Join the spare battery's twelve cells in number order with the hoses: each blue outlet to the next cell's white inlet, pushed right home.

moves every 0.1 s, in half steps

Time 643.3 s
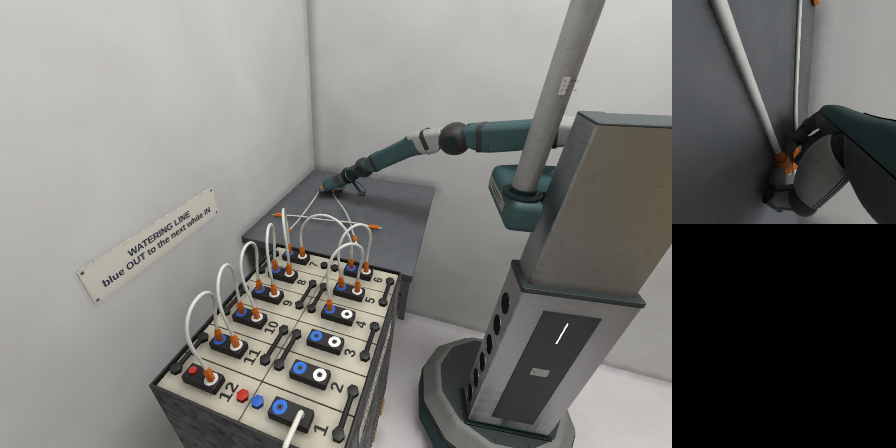C532 R496656565492573568401500488009t517530607i518563608m507544574e592574491

Ri500495500
Rt500502500i500495500
Ri500495500
Rt501502498i501496498
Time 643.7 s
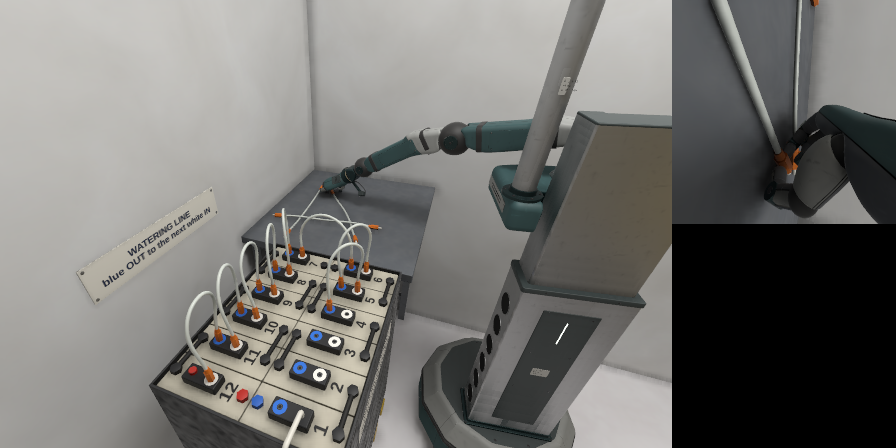C532 R496656565492573568401500488006t517531607i518560608m507544574e592574491

Rt502513493i503488492m500500497
Rt503522487i505481486
Rt502517491i503485490m500500497
Rt501513495i501486493m500500497
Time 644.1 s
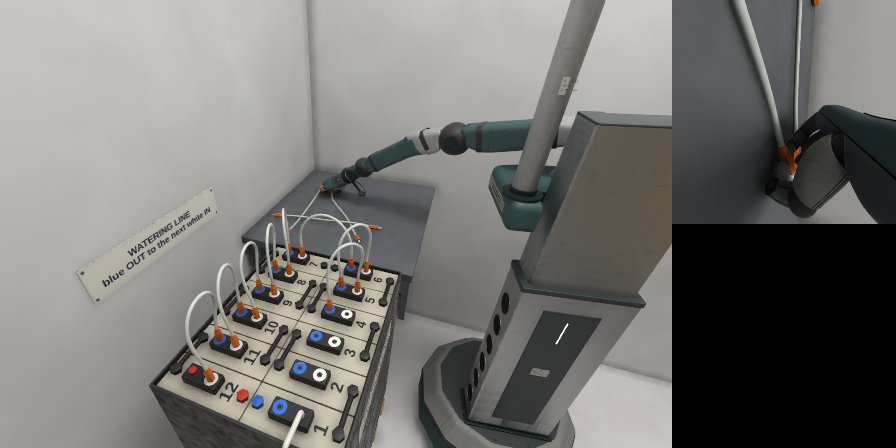C532 R496656565492573568401500488001t519535604i518558607m507544571e592574491

R500494500t500509497i502489495m500500497
R500486500i502488494m500500497
R502482501m500500497
R502482501t501510495m500500497
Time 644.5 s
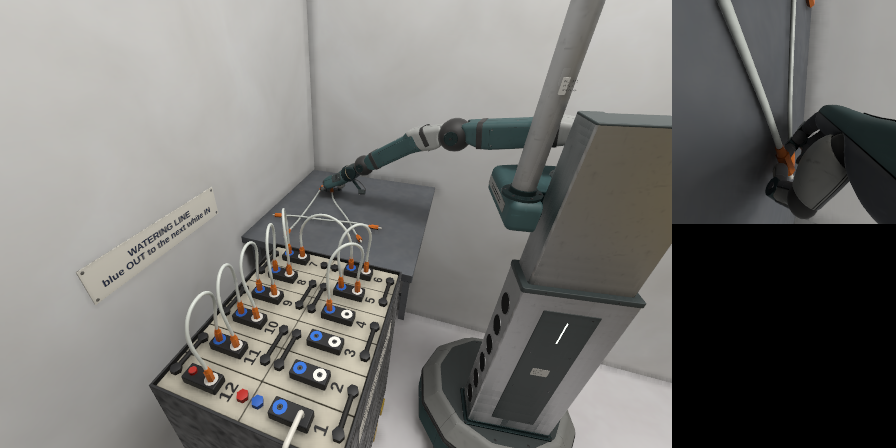C532 R496653565492573568401500488002t518534606i518558608m507544567e592571491

R502488501m500500497
Rm500500497
R500498500
hold
Rm500501498
hold
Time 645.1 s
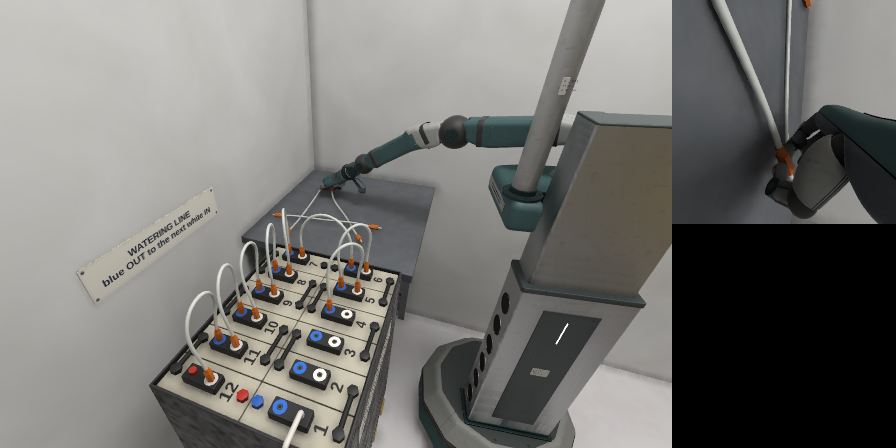C532 R496652565492573568401500488002t518534606i518558608m507544563e592569491

R500496500498502504500
R500488500495506509500
R502476501493512517500
R502468501489516524500
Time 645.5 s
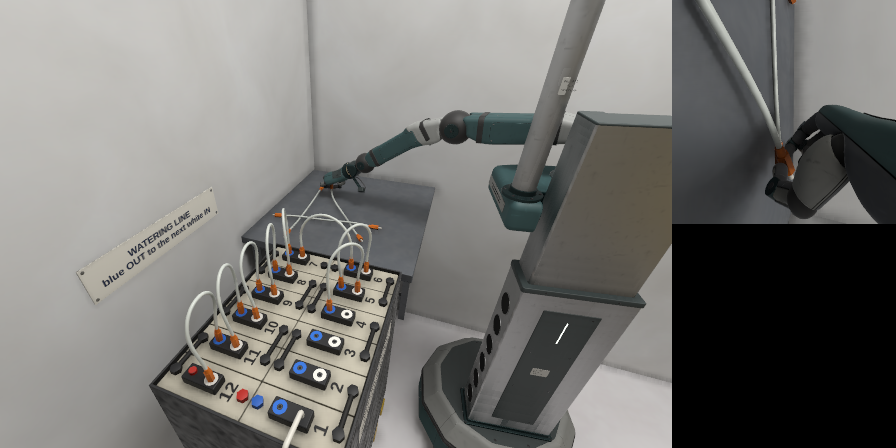C532 R496649565490575566401492494002t518534606i518558608m507545562e592565491

R503462499487518527500
R503462499486518529500
R503462499484518530500
R502464496483518532500
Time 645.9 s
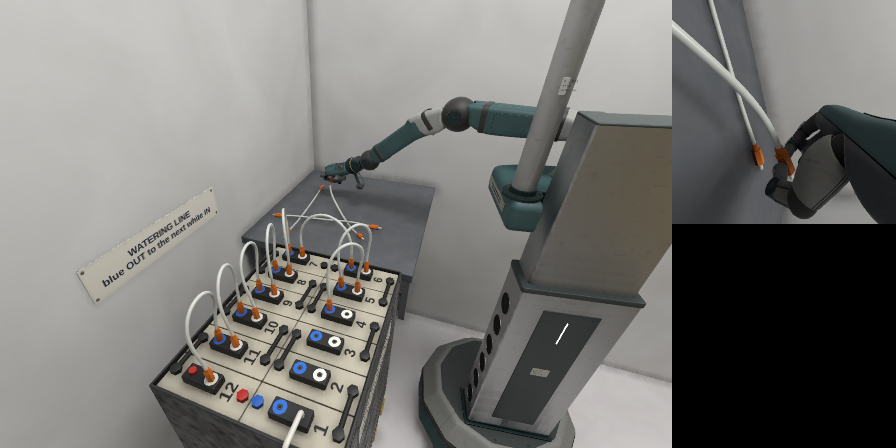C532 R496642565482578559405471509002t518534606i518558608m507545562e592556492

R503464495483516532500
R503464495486514531500
R503464495485514533500
R504468493483512532500
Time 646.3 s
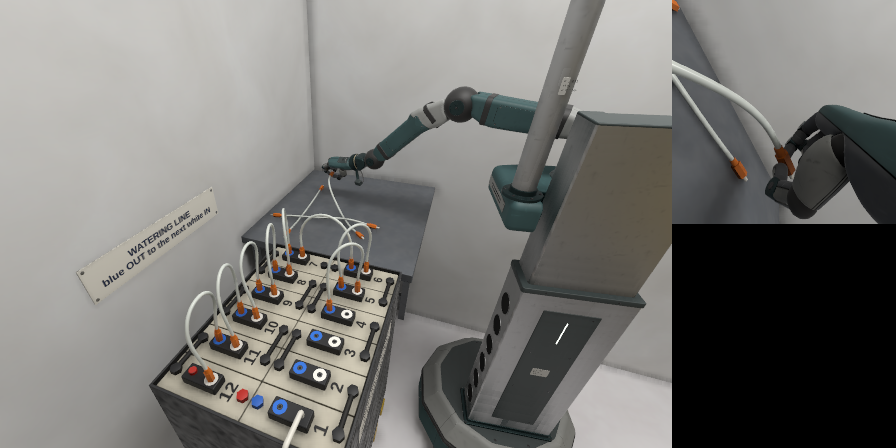C532 R496635563469579553415452522002t518534606i518558608m507545562e593549492

R505468491483512532500
R505468491483510532500
R504468493482510533500
R502468492482508533500t501511494i503487491
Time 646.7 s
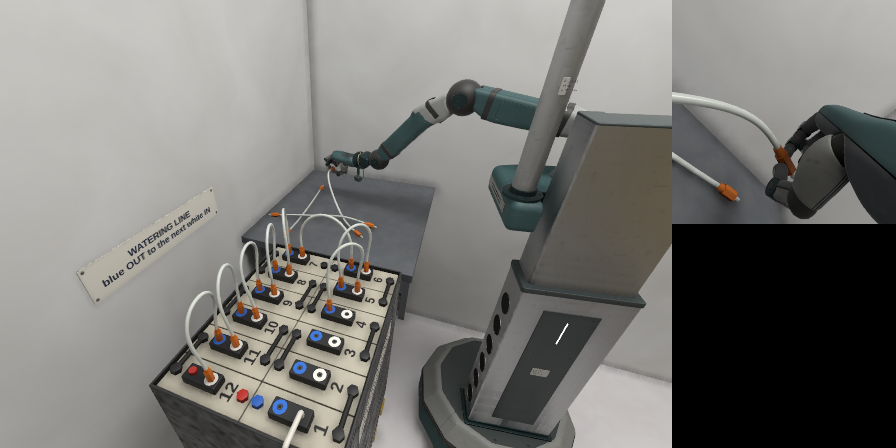C532 R496628561455577546430438535002t518534606i518558608m507545562e593545492

R502468492482508533500t501514493i504485490
R505470491482506533500t501517491i504482488
R505470491484506534500t502519489i505481486
R504470493482504533500
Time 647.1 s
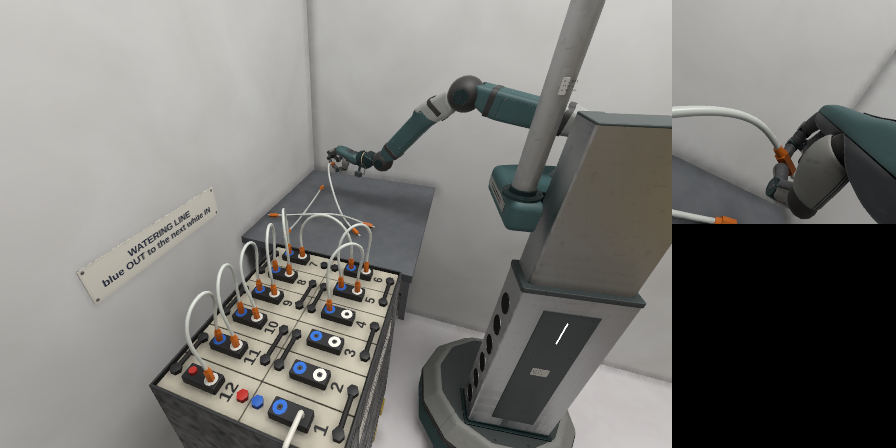C532 R496621559439569539448428546002t518535605i518557608m507545562e594542492

R504468493482504533500t502515492i504484488m500501499
R504470493482502533500t501511495i503487491
R505468491482502533500
R505462487482500533500t501514493i504485489
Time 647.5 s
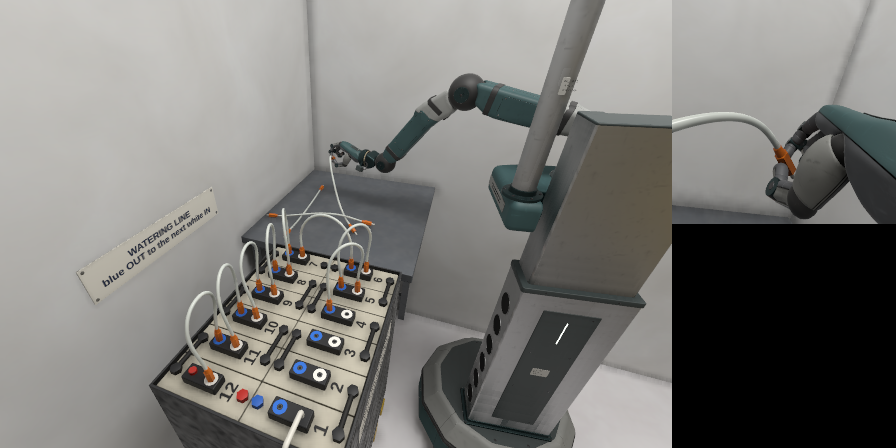C532 R496614557425557532467425557002t518534606i518558608m507546561e594541492

R508450481482498533500t501516491i504482487m500500501
R511434472482496533500t502519489i505480485
R514418462484496530500t502521487i505479483
R516408454487494525500t503523486i506477481
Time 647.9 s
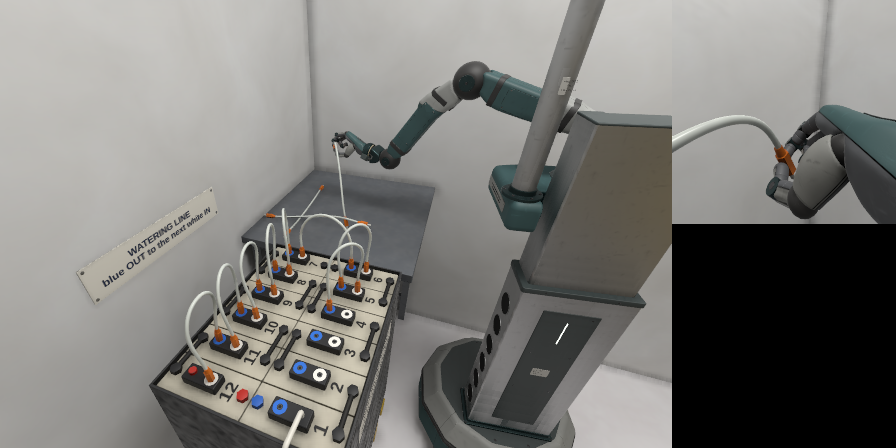C532 R498599550413543524482426565002t518535605i519558608m507546562e595533490

R520404450489494521500
R528408449489494517500
R540416447489494512500
R556428444487496511500
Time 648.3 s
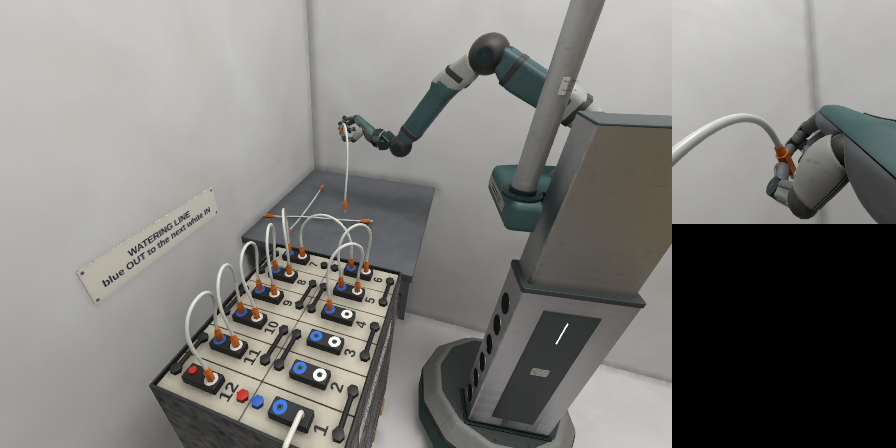C532 R505581540408534517487430570001t518535605i518558608m507546562e601516484

R568446446488496509500
R570470454487498507500
R562488465489500503500
R546498477492500502500
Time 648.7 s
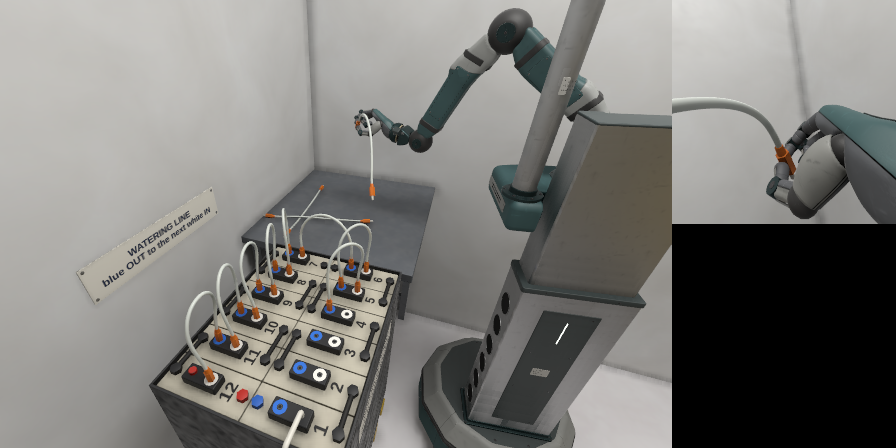C532 R518575531406531514490436576001t518535605i518558608m507546562e608504479

R527500487
R512502495t503521488
Rt502517491i505480484
Rt502518490i505479483
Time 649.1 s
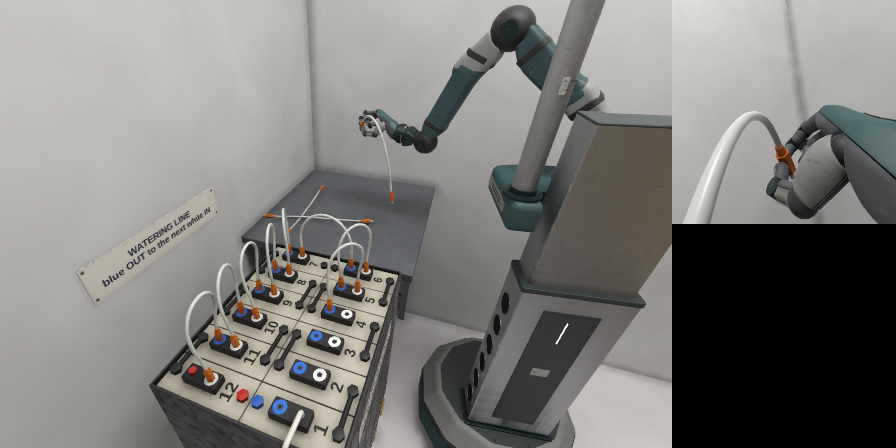C532 R521575530406530514490436576002t518535605i518558608m507546562e609502478

Rt503521489i506477481
Rt503522488i506476480
hold
hold
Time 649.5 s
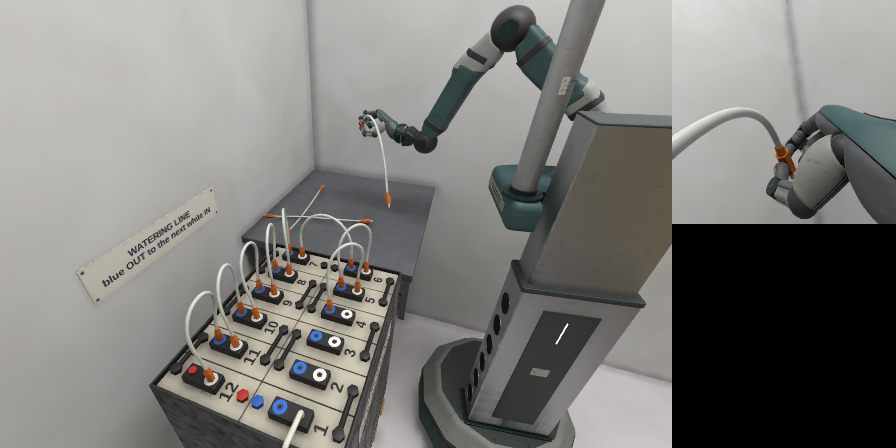C532 R521575530406531514490436576001t518535605i518558608m507546562e609502478

hold
hold
hold
hold
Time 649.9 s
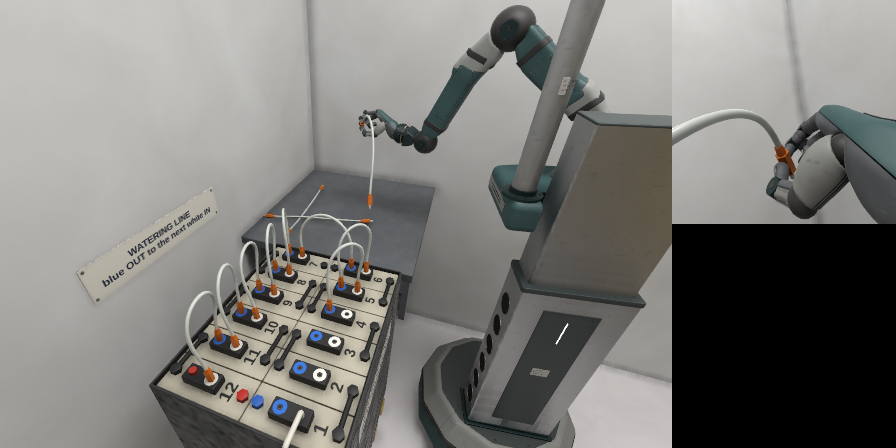C532 R521575530406531514490436576001t518535605i518558608m507546562e609502478

hold
hold
hold
hold
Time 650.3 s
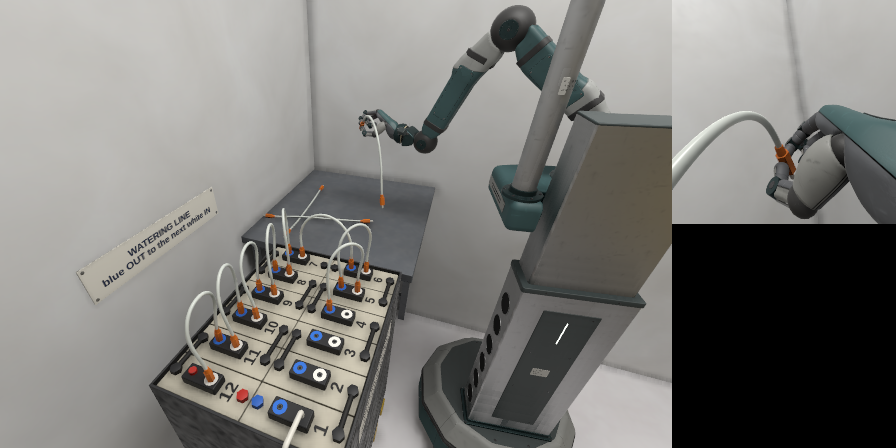C532 R521575530406531514490436576001t518535605i518558608m507546562e609502478

hold
hold
hold
hold
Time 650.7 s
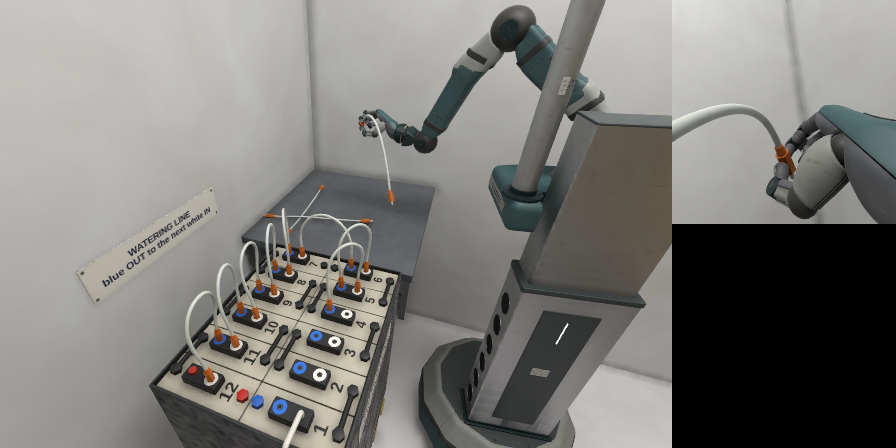C532 R521575530406531514490436576001t518535605i518558608m507546562e609502478

Ri506476478
hold
hold
hold
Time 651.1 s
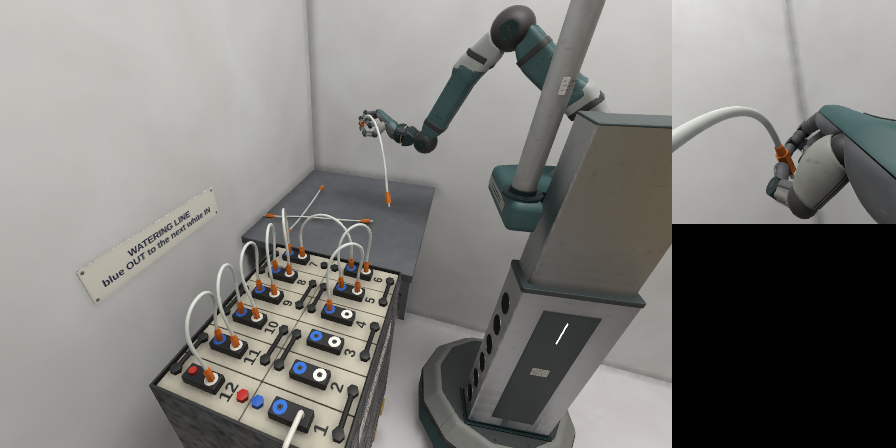C532 R521575530406531514490436576001t518535605i519558608m507546562e609502478

hold
hold
hold
hold
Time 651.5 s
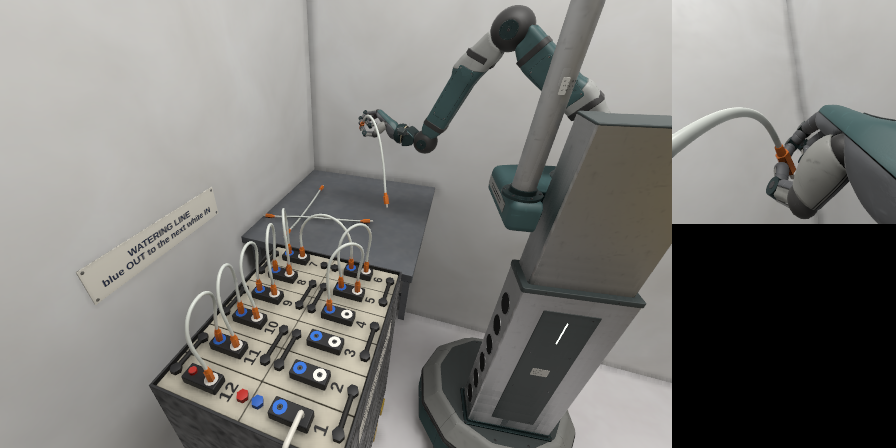C532 R521575530406531514490436576001t518535605i519558608m507546562e609502478

hold
hold
hold
hold
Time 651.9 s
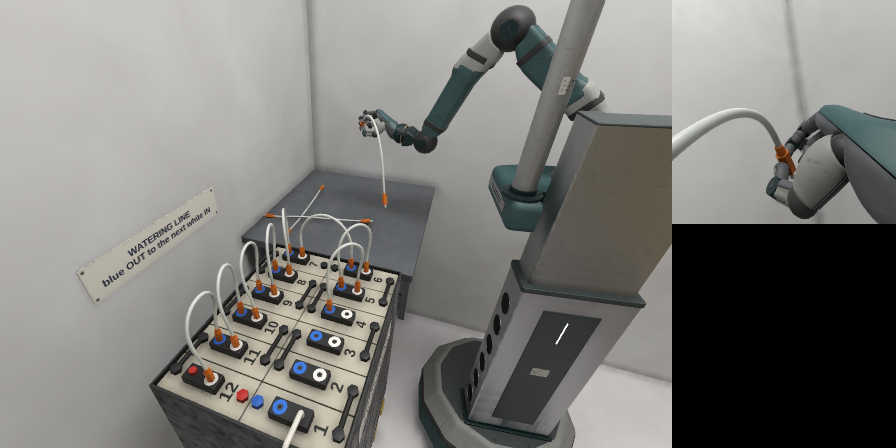C532 R521575530406531514490436576001t518535605i519558608m507546562e609502478

hold
Rt503521489
B499500500
B493500502
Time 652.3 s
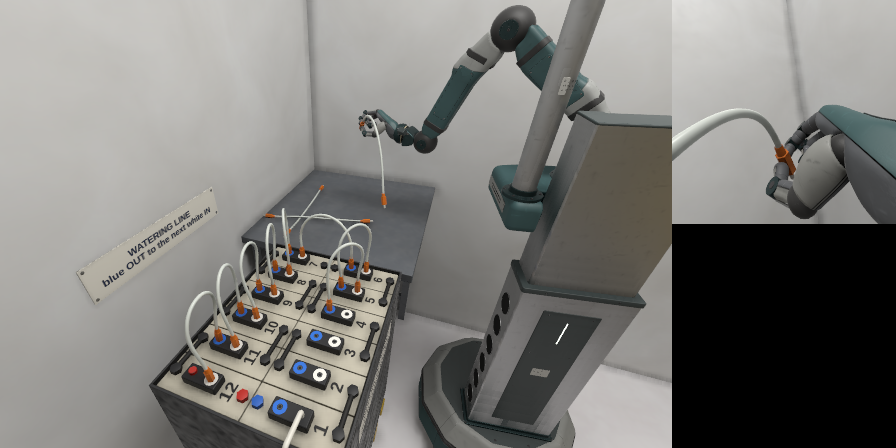C532 R521575530406531514490436576002t518535605i519557608m507546562e609502478

B485500504
R500498496 B476500507
B468500509
B460500512
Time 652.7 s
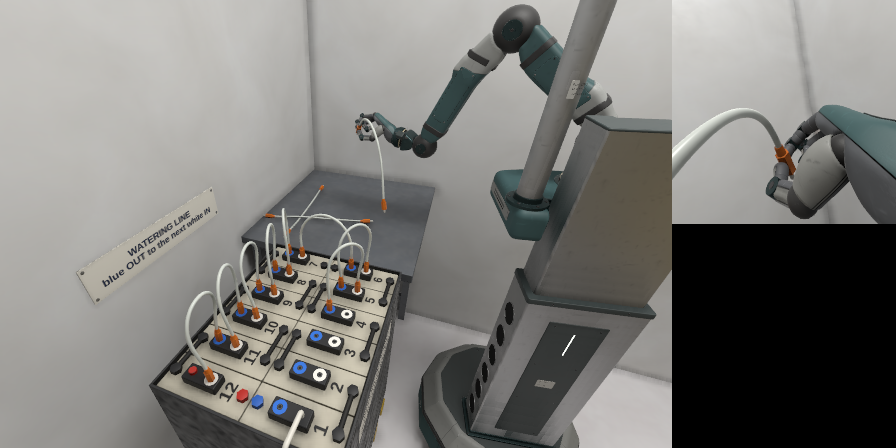C532 R516575517406531512489436576002t518535605i519557608m507546562e607502469

B452499514
B446499516
B440499516
Rt502520490i506477479 B436499516
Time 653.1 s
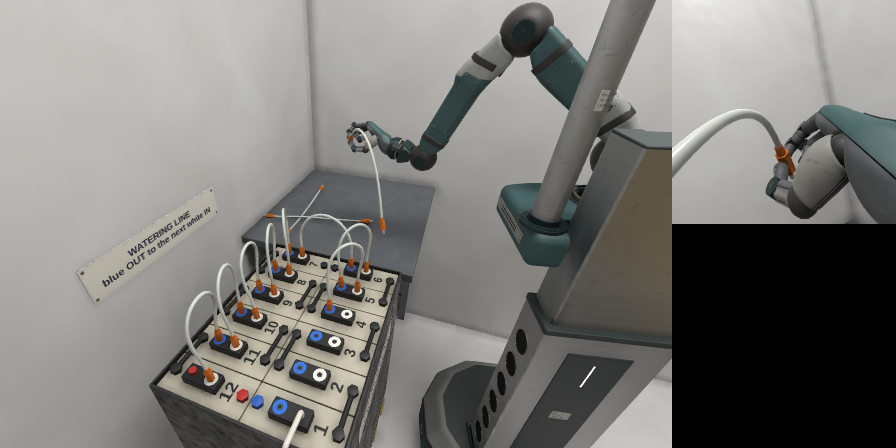C532 R508575488405531507485436576002t518535605i519557608m507546562e601502446

Rt502517493i505480482 B431499518
Rt502518492i505479481 B428499520
Rt502521490i506477479 B426499521
R501500498t502519491i506479481 B425498521
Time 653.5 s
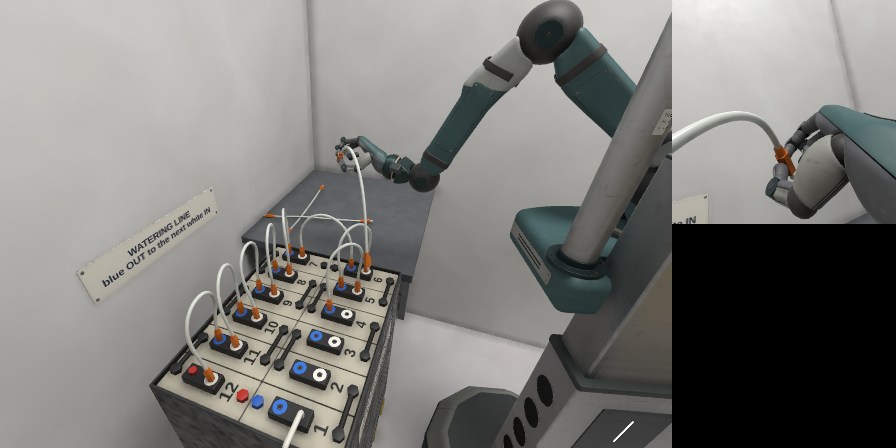C532 R499575450405531502481436575002t518534606i519557608m507546562e594502414

Rt502521489i506477479 B425498521
Rt502519491i506479481 B426499520
Rt501516493i505481483 B428499518
R503498504t501513496i504483486m500500499 B431499519
